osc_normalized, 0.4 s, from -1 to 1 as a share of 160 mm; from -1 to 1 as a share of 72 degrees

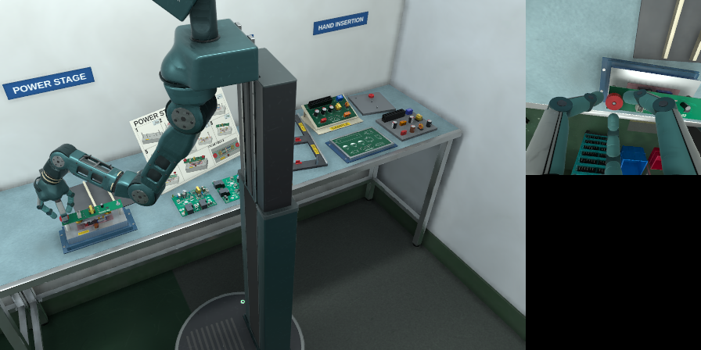R 498 -273 118, 0 -1 -100, -96 28 0, 36, tips 0 -26 152, 23 13 152, -23 13 152. Base. Camera 271 981 1145, -28 -73 -62, -93 37 -1

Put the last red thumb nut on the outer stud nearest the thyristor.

[0.000, -0.002, 0.194, 0.004, 0.001, -0.014, 0.51, 0.000, 0.000, 0.000, 0.000, 0.000, 0.000, 0.000, 0.000, 0.000, 0.000, 0.000, 0.000]
